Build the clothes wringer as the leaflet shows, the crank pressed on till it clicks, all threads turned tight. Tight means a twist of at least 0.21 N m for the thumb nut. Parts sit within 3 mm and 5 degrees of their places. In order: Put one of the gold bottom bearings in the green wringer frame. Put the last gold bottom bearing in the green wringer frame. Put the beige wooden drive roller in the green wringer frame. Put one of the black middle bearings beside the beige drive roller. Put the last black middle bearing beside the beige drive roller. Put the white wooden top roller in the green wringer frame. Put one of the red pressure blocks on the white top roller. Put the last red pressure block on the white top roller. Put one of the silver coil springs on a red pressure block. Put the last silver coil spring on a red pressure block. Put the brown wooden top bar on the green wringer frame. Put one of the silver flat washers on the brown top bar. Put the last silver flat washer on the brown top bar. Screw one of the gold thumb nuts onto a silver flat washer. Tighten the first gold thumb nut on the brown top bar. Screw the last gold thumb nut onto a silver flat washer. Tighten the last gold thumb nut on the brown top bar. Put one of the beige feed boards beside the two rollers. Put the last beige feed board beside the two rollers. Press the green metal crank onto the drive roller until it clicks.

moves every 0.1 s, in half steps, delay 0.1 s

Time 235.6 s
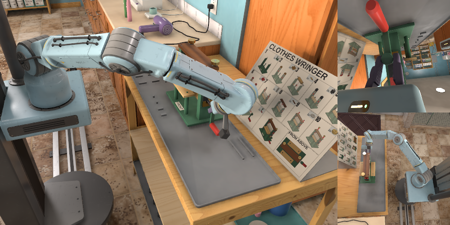C535 R540634444477571567405500468023e476568415

R496500509
R496500509
R497500508
R497500508
R497500508
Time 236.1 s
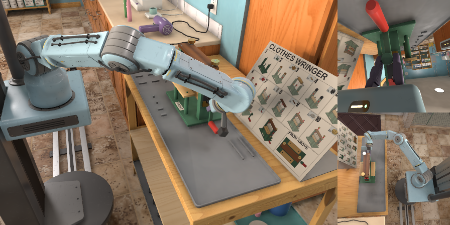C535 R539634447477571567406501467023e475566415

R498498506
hold
R499500502
hold
hold
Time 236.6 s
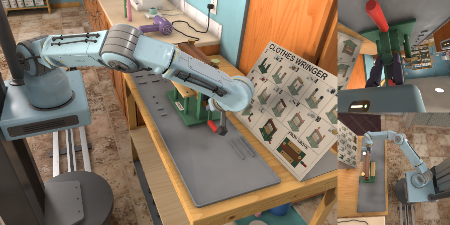C535 R539634448477571567406501467023e475566415

hold
R499500502
hold
R498500506
R497500508
R498498511
R496498509
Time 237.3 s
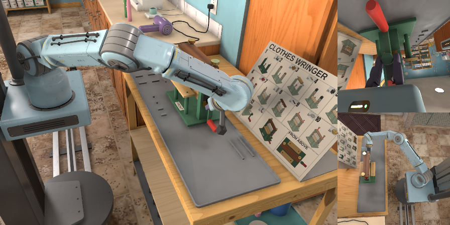C535 R538634449477571567406501467023e475565415

R496500509
R496500509
hold
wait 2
R501500503
R501500498
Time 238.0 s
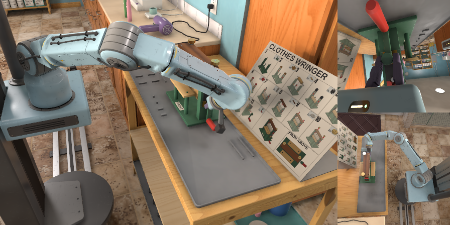C535 R538634450478571567405501467023e475564415

R503500495
R503500492
R502500489
hold
R502500494
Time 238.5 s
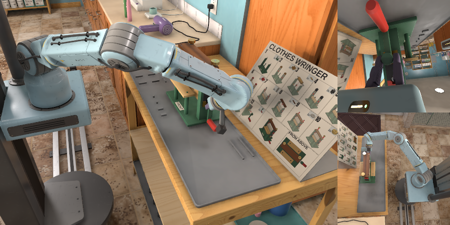C535 R538634449477571567406501467023e475565415

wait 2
R501500498
R500500500
R499500502
R498500503
R498500506
R498500506
hold
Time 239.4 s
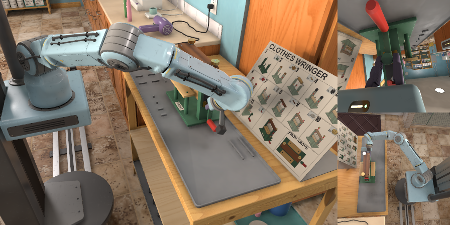C535 R538634449477571567406501467023e475565415

R499500502502500501500
hold
hold
R500500500500500500510
R500500500500500500509
hold
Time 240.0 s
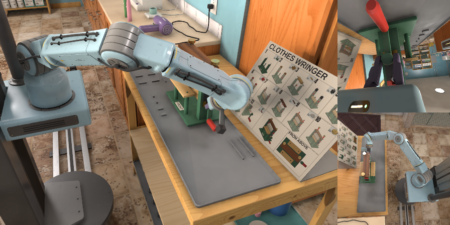C535 R538634450477571567406501467032e475565415

hold
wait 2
R498498499
R498496496
R505476479
R514446454
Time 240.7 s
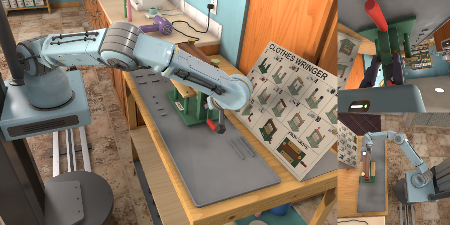C535 R538634450477571567406501467032e475564415

R518422445500500500540
R518410449
R513420463
R510444475
R506470487
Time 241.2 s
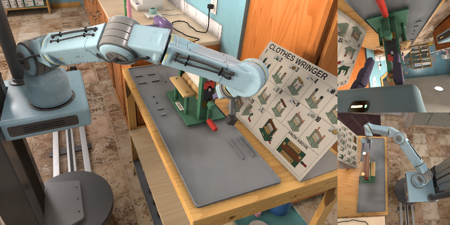C535 R542614437477571567406501467052e474561416

R502488497
R500498500
hold
hold
hold
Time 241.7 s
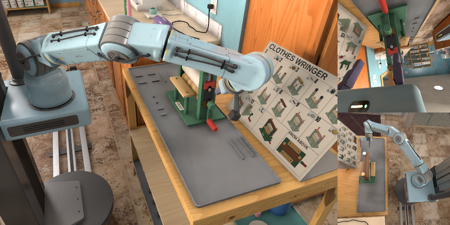C535 R542610436477571567406501467072e475561417

hold
hold
hold
hold
hold
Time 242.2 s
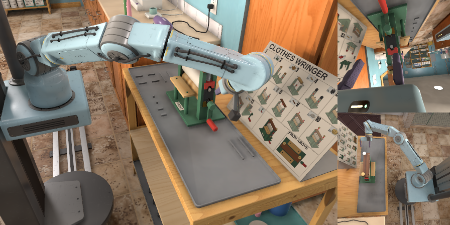C535 R542610436477571567406501467072e475561417

done
